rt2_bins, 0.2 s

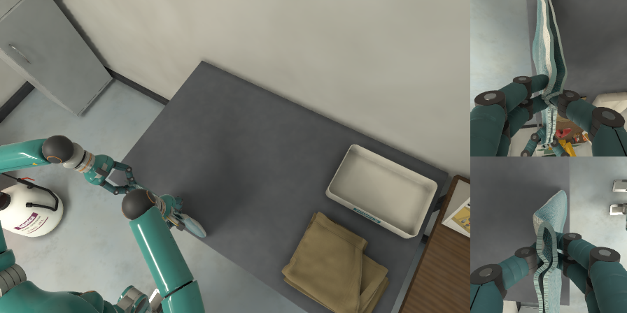R 516 -86 300, 14 0 -99, -99 1 -14, 0, tips 0 -9 146, 12 4 147, -12 4 147. L 514 94 308, 12 -47 -88, 99 1 14, 0, tips 0 7 146, 12 -7 147, -12 -5 147. Base. Camera 499 -410 1170, 28 29 -92, 53 -84 -10

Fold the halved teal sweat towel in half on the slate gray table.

0 121 128 129 128 128 128 255 128 128 128 128 128 128 128 128 128 121 128 129 128 128 128 255 128 128 128 128 128 128 128 128 128 128 128 128
